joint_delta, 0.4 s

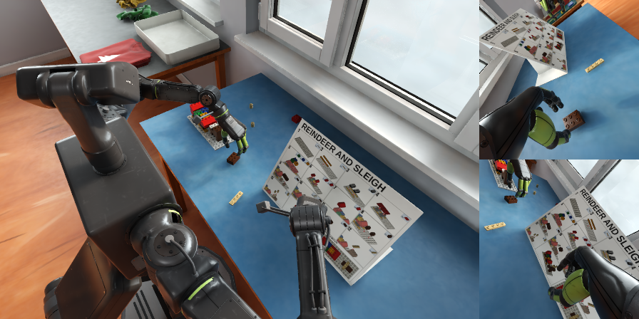R joints 82 82 -82 134 76 -55 21, 381 -243 145, 1 -1 -100, 82 57 0, 22, tips 15 21 124, 15 72 125, 6 43 74, -10 40 66, -21 39 60. L joints 59 59 -69 110 89 -56 -26, 431 173 61, 0 0 -100, -36 93 0, 44, tips 15 -17 124, 24 -76 126, 6 -76 125, -10 -40 66, -21 -39 60. Torso joints 328. Base. Camera 32 -482 875, 36 55 -75, 82 -57 -2

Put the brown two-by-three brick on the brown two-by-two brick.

R500500500500500500500501t500501500i500499500m499500500r500500500l501500499 L489496496492494510493501t500500500i500500500m500500500r500500500l501500499 B500500500
